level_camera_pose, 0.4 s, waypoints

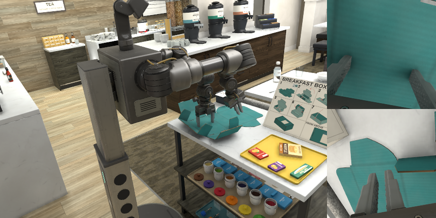R 376 619 1260, 36 92 16, -84 40 -37, 12. L 188 704 1318, 0 100 0, 91 0 41, 89. Base. Camera 719, -4 41 91, 99 10 0
R594655565536592516416540463012 L547676579500600500591500541089 B500500500

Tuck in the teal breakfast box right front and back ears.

R594662565538591516417542464012 L547678580500600500591500540090
